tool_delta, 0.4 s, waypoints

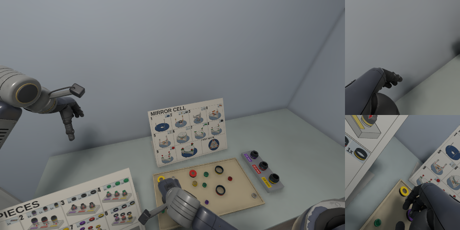R -25 633 253, 1 100 0, -36 0 93, 13, tips 17 27 107, 18 67 108, 6 43 75, -10 40 66, -22 39 60. L -332 352 383, 0 100 0, 24 0 -97, 96, tips 15 12 123, 21 -106 124, 4 -106 125, -13 -107 122, -28 -104 102. Base. Camera 717, 0 63 78, 100 0 0

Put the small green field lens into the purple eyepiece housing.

R520493548501500500499t500500499i500500500m500500500r500500500l500500500 L500500500500500500500 B500500500
